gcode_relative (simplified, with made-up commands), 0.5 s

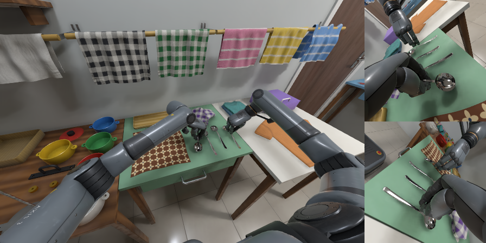R 528 -444 825, 18 0 -98, 6 100 1, 0, tips 17 41 122, 24 51 124, 6 49 123, -14 43 56. L 536 -235 830, 1 0 -100, -6 100 0, 0, tips 17 -42 122, 24 -53 124, 6 -51 123, -14 -43 57. Base. Head -17 40. Camera 131 -26 1321, 73 -23 -64, -30 -95 0

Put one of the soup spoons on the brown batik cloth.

T1 G91 G1 X0.0 Y0.0 Z0.0 A0.0 B0.0 C0.0 S12.6
T1 M100 (thumb) -1.0 -17.5 4.7
T1 M100 (index) 2.1 16.4 2.1
T1 M100 (middle) 0.0 14.1 2.9
T1 M100 (ring) 0.2 -3.0 9.6
T2 G91 G1 X7.8 Y12.9 Z20.6 A0.0 B0.0 C11.3 S0.0
